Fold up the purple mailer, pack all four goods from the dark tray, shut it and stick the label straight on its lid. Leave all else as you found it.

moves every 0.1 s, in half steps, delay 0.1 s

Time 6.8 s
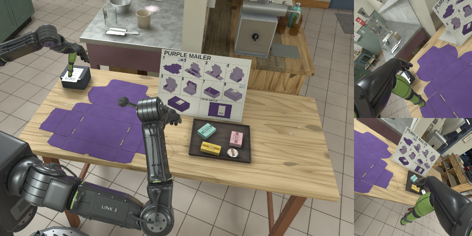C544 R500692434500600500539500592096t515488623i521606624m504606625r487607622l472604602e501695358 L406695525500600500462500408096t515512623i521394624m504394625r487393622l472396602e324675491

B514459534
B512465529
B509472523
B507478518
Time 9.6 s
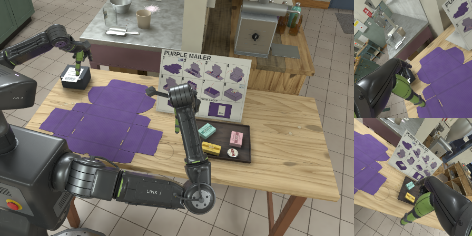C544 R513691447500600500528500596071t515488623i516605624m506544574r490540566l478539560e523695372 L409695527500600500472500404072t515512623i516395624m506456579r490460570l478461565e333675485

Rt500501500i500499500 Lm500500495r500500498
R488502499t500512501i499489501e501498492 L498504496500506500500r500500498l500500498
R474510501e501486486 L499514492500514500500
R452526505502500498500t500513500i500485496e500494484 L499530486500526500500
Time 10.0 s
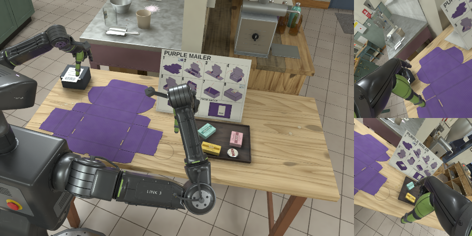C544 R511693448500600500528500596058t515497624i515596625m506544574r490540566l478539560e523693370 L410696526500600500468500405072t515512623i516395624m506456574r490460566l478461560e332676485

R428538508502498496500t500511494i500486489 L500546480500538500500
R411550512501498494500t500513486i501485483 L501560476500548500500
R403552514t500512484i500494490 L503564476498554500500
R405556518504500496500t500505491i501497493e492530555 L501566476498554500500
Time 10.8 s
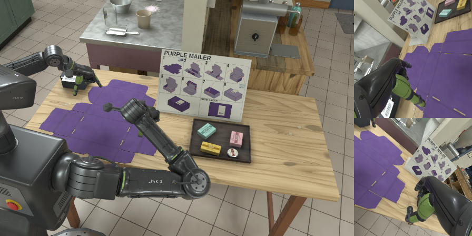C544 R475716458507600503527496596029t516516609i516577609m506544574r490540565l479539559e519704392 L412723516499600500412499453072t515512623i516395624m506456574r490460566l478461560e321694482

R398556543503498494500t500508499i501491496m500500497r500500497l500500497e465512604 L501566474500554500500
R388556528503498494500t501511498i502489496e459494607 L503566474500552498500
R385556512503498494500t500498498i499504500m500500501r500500501l500500501e455486605 L501568476500546500500
R391558496r500500502l500500502e444478600 L500570482500534500500
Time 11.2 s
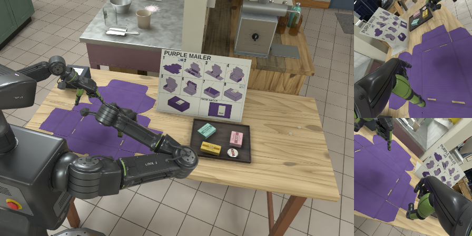C544 R453729465511599505526492596017t516524607i517569605m506544572r490540563l479539557e510704415 L413738512498600500401498489072t515512623i516395624m506456574r490460566l478461560e322702480

R393558481502498496500e436474599 L501570488500520500500
R404560472502498496500m500500501r500500501e429480590 L499560494500508500500
R416562469502500496500r500500501e424482582 L500544496500504500500
R433568477500500496500e429482568 L500524498
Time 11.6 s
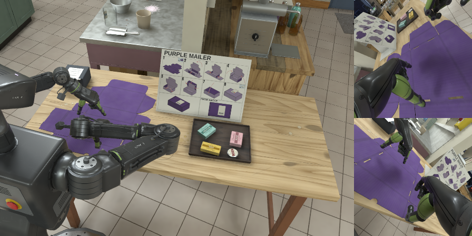C544 R432742460515599506525490596029t515517607i516577607m506544574r490540566l478539559e494699435 L413751510498600500400498499072t515512623i516395624m506456574r490460566l478461560e323708479

R449574491e439482551 L500506498
R468574499500500498500e457494533
R488564499e479516510
R498546498e496520498
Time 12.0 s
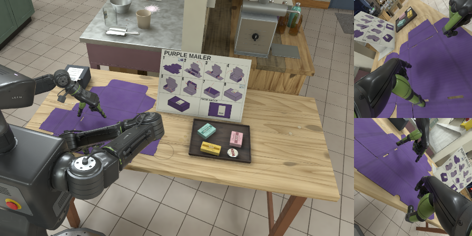C544 R424758460517598506525489596029t515517607i516578607m506544574r490540566l478539559e484699442 L413752510498600500400498499072t515512623i516395624m506456574r490460566l478461560e323708479

R502526498e502514496
R502512498
L500498498
hold
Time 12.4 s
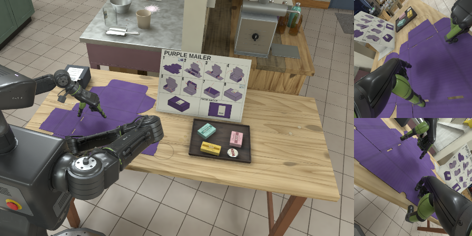C544 R425762460516598506525490596029t515517607i516578607m506544574r490540566l478539559e484701441 L413752510498600500400498499072t515512623i516395624m506456574r490460566l478461560e323708479

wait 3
R500496496
L500496496
hold
hold
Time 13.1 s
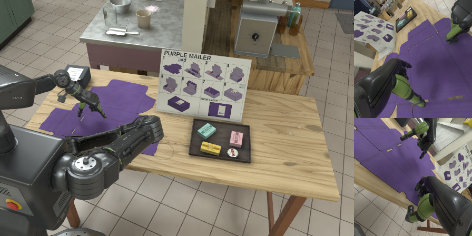C544 R425761459516598506525490596029t515517607i516578607m506544574r490540566l478539559e484701442 L413752510498600500400498499072t515512623i516395624m506456574r490460566l478461560e323708479

L500502498
R502500502 L500520498
R503500506 L498540498500500498500
R505500510 L500540498
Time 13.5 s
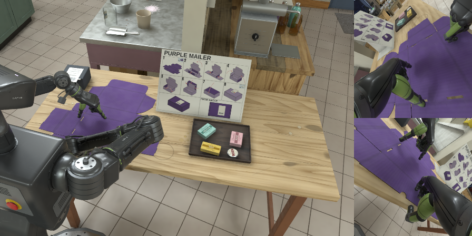C544 R425762460516598506525490596029t515517607i516578607m506544574r490540566l478539559e484701441 L412756510499600500400499499072t515512623i516395624m506456574r490460566l478461560e322711478

R505500508 L500524500
R502500504 L500514498
L498514498i499500500
R502502502t501499500
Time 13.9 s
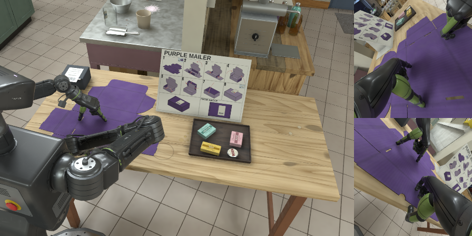C544 R425762461516598506525490596029t515516607i516578607m506544574r490540566l478539559e485701441 L413758510500600500400500499073t515514623i516395624m506456574r490460566l478461560e323712477

Lt500498501
hold
R502500504 Lt500497501i499499500
R503498506
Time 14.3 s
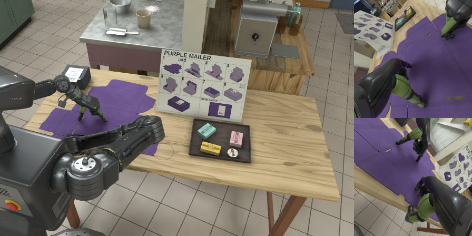C544 R425762462516598506525490596029t516516607i516578607m506544574r490540566l478539559e485700441 L413758510501600500400501499073t515514623i515395624m506456574r490460566l478461560e323712477

R503498510 Lt500497501
R503500510
R503498508
R503498506 Lt500496501
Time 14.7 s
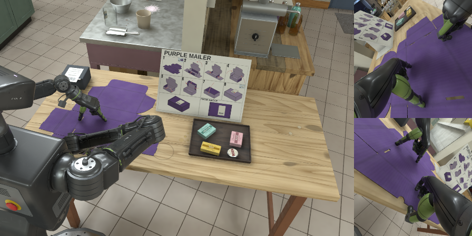C544 R426761463516598506525490596030t516515607i516578607m506544574r490540566l478539559e486700441 L413758510500600500400500499073t515513623i515395624m506456574r490460566l478461560e323712477

R502494504t500501499
R502490502t500502499 Li499498499
R500484502
R500478504
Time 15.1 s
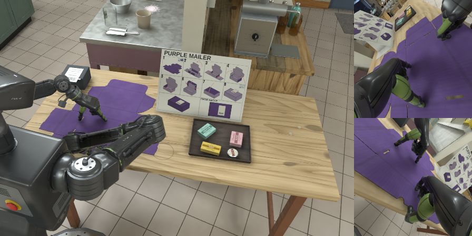C544 R426760464516598506525490596029t516516607i516578607m506544574r490540566l478539559e486699441 L413758510500600500400500499073t515513623i515395624m506456574r490460566l478461560e323712477

R502474504 Lt500496502
R503470506e504474504 Li500499500
R503468512t500499500
R504466516
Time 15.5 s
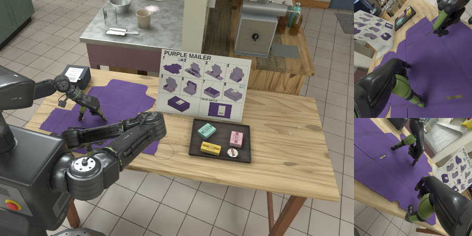C544 R426754466516598507525490596028t516517607i516578607m506544574r490540566l478539559e487694441 L413758510500600500400500499073t515512623i515394623m506456574r490460566l478461560e323712477

R506468519 Lt500496501
R509468525
R509470529 Li501500500
R509476531
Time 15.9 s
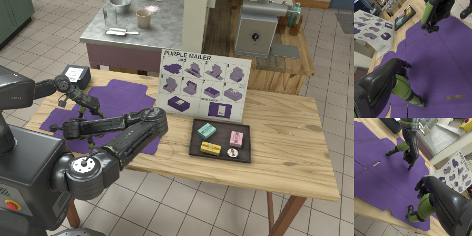C544 R428747471516598506525490596029t516516607i516578607m506544574r490540566l478539559e489690441 L413758510500600500400500499073t515512623i515393623m506456574r490460566l478461560e323712477

R510480535
R512486537
R512496537 Li500501500
R514504535e504492498 Lt499495501i500501501
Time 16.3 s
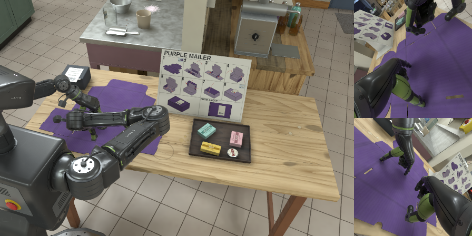C544 R430744479516598506525490596029t516516607i516578607m506544574r490540566l478539559e490688440 L413758510500600500400500499073t515512623i515393623m506456574r490460566l478461560e323712477

R516510535
R518516536 Li500502501
R518522536
R518524532
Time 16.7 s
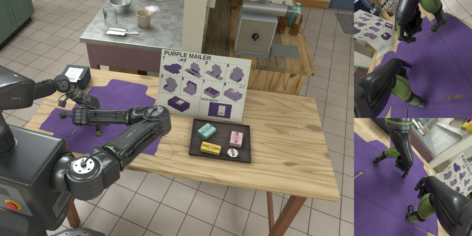C544 R433748487516599506525490596029t516516607i516578607m506544574r490540566l478539559e491688439 L413758510500600500400500499073t515512623i515393623m506456574r490460566l478461560e323712477

R512516519
Li500502501
Lt499495501i500503501
hold
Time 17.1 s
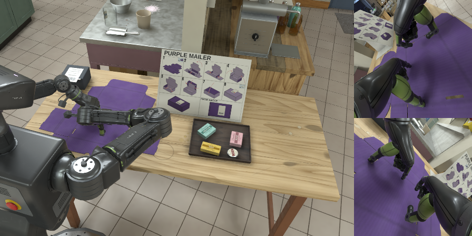C544 R435750490516599506525490596029t516516607i516578607m506544574r490540566l478539559e492689439 L413758510500600500400500499072t515512622i515394624m506456574r490460566l478461560e323712477

R500498498
R500484496
R499462490500498500500
R509442475496490500500e524460483
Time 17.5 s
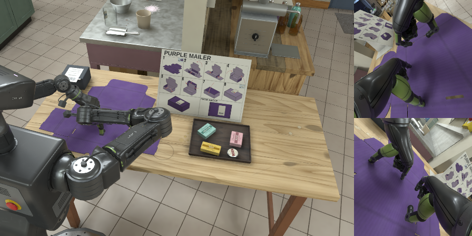C544 R434747489516599506524490597029t516516607i516578607m506544574r490540566l478539559e492688439 L413758510500600500400500499071t515512623i515395624m506456574r490460566l478461560e323712477

R526430459490482503500e550448460
R550436436481468508500e582452419 Lt500496500e502506498
R570456418471452511500e602466379
R579484411467444512500e597484357 Le502502500
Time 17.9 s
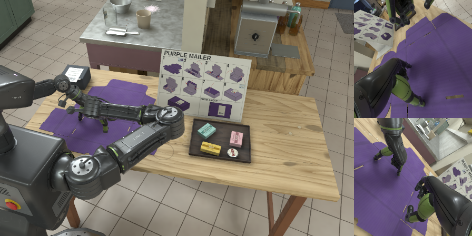C544 R444735476511599497501503600029t516516607i516578607m506544574r490540566l478539559e508678423 L413758510500600500400500499072t515512622i515395624m506456574r490460566l478461560e323712477

R577508413469444513500e574500361 Lt499495501
R563532431475456511500
R541552451483468508500 Li501501500
R520548476490484505500 Li501500500
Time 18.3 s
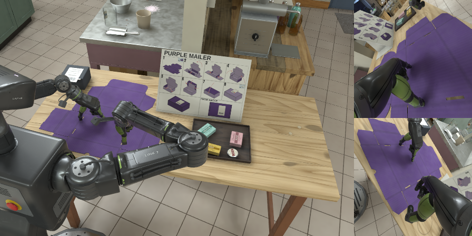C544 R457740461508598482468519593029t516516607i516578607m506544574r490540566l478539559e520680400 L413758510500600500400500499070t515511622i515396624m506456574r490460566l478461560e322711477

R507534493 Lt500496501
R500518500 Li501499500
R498506500500500500500 Lt501496501
Li501499500
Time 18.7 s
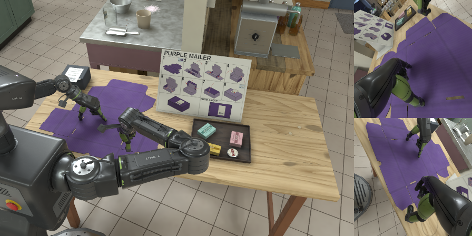C544 R458745460507598481465520592029t516516607i516578607m506544574r490540566l478539559e521682398 L413758510500600500400500499070t515510623i515395624m506456574r490460566l478461560e323711477

hold
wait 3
R498498502
hold
hold
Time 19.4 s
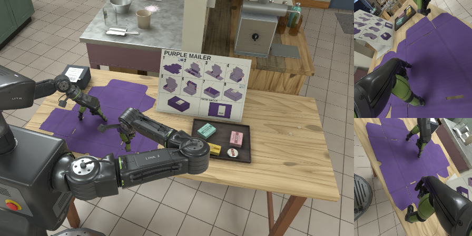C544 R458745460507598481466520592029t516516607i516578607m506544574r490540566l478539559e521682399 L413758510500600500400500499070t515510623i515394624m506456574r490460566l478461560e323711477

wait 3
R494482501502502498500
R486462503504506498500
R460448504512520495500
R430448503519536492500
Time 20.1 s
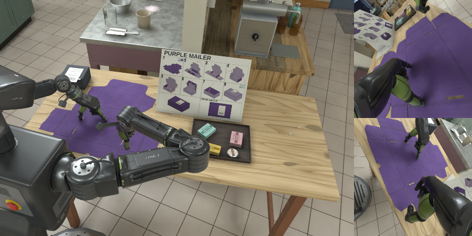C544 R456740461508598483470519593029t516516607i516578607m506544574r490540566l478539559e520680402 L413758510500600500400500499070t515510623i515394624m506456574r490460566l478461560e323711477

R410476502525546489500 Li500501500
R398510501527552489500 Lt501497501i500501500
R405552500527548491500
R417586499525540491500 Li500501500
